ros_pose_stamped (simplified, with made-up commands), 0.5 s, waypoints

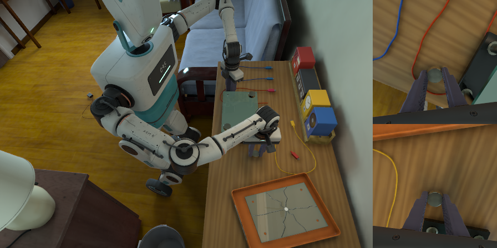R 550 -72 29, 0 0 -100, -95 -31 0, 31. L 355 248 29, 0 0 -100, 74 -67 0, 31. Base. Camera 524 -527 861, -31 50 -81, 92 37 -12
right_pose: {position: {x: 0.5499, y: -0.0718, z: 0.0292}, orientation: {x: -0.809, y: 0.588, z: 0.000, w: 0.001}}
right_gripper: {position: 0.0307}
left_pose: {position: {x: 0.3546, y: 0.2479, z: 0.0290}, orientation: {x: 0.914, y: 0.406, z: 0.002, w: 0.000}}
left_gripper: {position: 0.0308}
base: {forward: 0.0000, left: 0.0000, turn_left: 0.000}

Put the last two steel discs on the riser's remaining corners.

right_pose: {position: {x: 0.5424, y: -0.0532, z: 0.1292}, orientation: {x: -0.955, y: 0.295, z: 0.002, w: 0.002}}
right_gripper: {position: 0.0004}
left_pose: {position: {x: 0.3528, y: 0.2257, z: 0.1290}, orientation: {x: 0.831, y: 0.556, z: 0.001, w: -0.003}}
left_gripper: {position: 0.0004}
base: {forward: -0.0002, left: -0.0002, turn_left: 0.001}
